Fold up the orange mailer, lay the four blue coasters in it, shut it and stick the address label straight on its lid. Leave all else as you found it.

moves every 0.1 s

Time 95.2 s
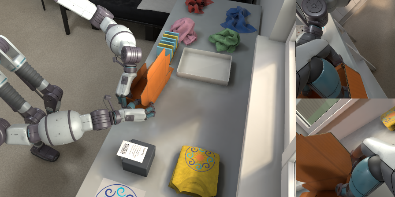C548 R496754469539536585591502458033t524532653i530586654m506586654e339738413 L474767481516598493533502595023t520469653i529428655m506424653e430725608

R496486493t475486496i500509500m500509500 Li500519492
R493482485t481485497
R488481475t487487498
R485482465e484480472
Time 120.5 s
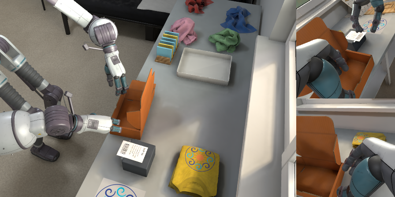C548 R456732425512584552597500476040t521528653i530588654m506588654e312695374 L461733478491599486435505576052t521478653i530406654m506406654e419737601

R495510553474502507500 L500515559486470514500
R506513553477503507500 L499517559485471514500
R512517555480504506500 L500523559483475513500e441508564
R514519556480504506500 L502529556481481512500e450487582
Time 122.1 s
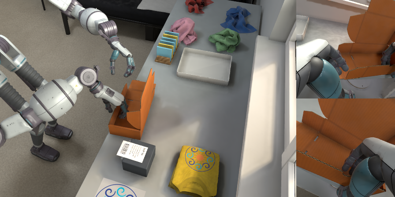C548 R460761463500600500594500467040t521528653i530588654m506588654e346722398 L462753522483571431403500524052t521478653i530406654m506406654e374736654

Rt500505500i500497500m500495500 L499504498
Ri500497500 L499505497
Rt500504500i500497500m500495500 L499505497
Rt500504500i500497500m500495500 L500505497
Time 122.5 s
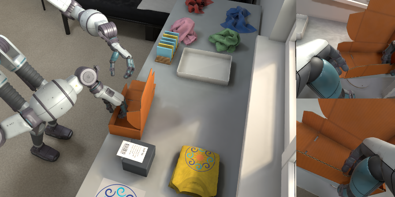C548 R460761463500600500594500467030t522533653i530585654m506582654e346722398 L462755521483571431403500525052t521478653i530406654m506406654e374737653

Ri500497500m500495500 L500505497
Rt500503500i500497500m500495500 L499505497
Rt500504500i500497500m500495500 L499505497
Ri500497500m500495500 L499505497
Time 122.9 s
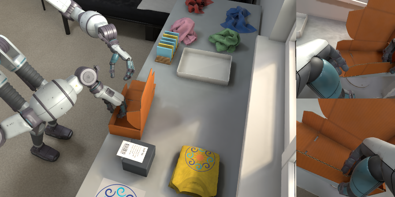C548 R460761463500600500594500467020t522538653i530581654m506576654e346722397 L461757519483571431403500525052t521478653i530406654m506406654e373738652

Rt499504500i500497500m500495500 L500505497
Rt499504500i500497500m500495500 L499505497
R502500499t500504500i500497500m500495500 L499504497
R509499495t500504500i500497500m500495500
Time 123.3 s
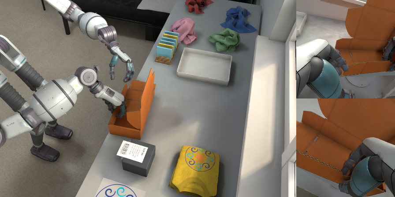C548 R461761462500600500594500467011t521542653i530577654m506570655e346722398 L461759518483571431403500525052t521478653i530406654m506406654e373739650

R515498492500501500500t500504500i500497500m500495500 L500501500
R514501493t500499500i500496500m500495500e508497500
R508504496500501500500m500499500
R502505498i500496501
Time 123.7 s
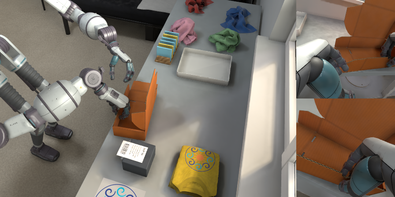C548 R465762460500600501594501466008t521541653i530573654m506566655e349721398 L461759518483571431403500524052t521478653i530406654m506406654e373739650

R500505499i500496501
Ri500495500
Ri500493500
Rt501506499i500496499m500498499
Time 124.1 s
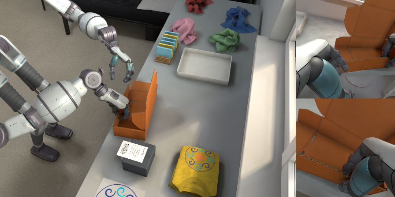C548 R465763460500600501594500466006t521541653i530567655m506567655e349721398 L461759518483571431403500524052t521478653i530406654m506406654e373739650

Rt501514496i499492497m500495498
R500501500t502522493i499489494m500492496 L499501497
R501503500500498500500t502520493i499490495m501491496 L492507482500498500500
R502505499500495500500t502520493m501490496 L489512467500495500500
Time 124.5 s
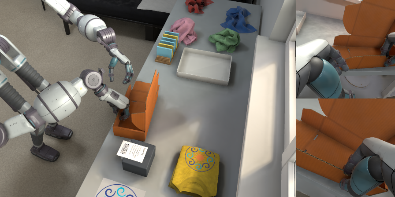C548 R466763460500600500595500468000t521546652i529563653m506566654e349721398 L459761514484571431403500523052t521478653i530406654m506406654e371741647

R501505499i500491496 L505510466
L528505474
R501505500500500500500 L538502479
L533501478
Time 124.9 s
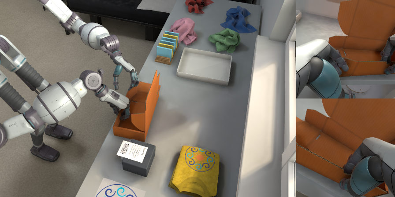C548 R466763460501600500595499470000t522546652i530563653m506565654e348721397 L469763503485571431402500520051t521478653i530407654m506406654e376748633

L522500473
L512499469
L501499469503499499500i500497501
L493499472506499498500i500497501
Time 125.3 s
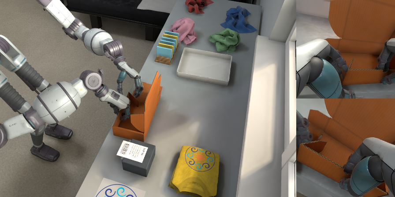C548 R466763460501600500595499470000t522547652i530564653m506565654e348721397 L473763491486572432402500520052t521478653i530406655m506406654e383751620

L489502476508500498500
L491504481509500498500
L495503489
L499501496i501501499
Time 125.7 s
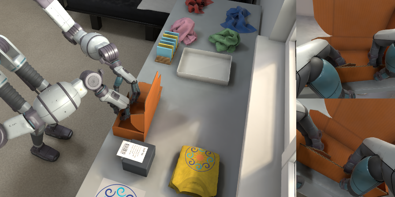C548 R466763460501600500595499470000t522547652i530564653m506565654e348721397 L470764485488579439402500519053t521478653i530404655m506406654e384754611

hold
hold
L501500499t500498500m500502500
L502500497t500495500i499500500m500505500
